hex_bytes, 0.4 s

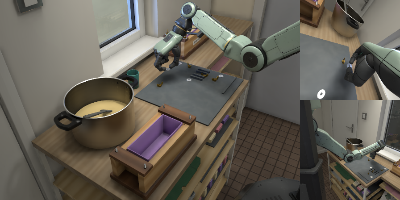R 49 628 1061, 0 100 1, -91 0 -41, 6, tips 22 38 129, 24 72 131, 8 53 79, -14 51 70. Base. Camera 703, -3 60 80, 100 4 0

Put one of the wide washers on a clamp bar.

A7D9A14D6800800800FFF7F68147F77FA7EC7FF8008007F18008007F1800800800
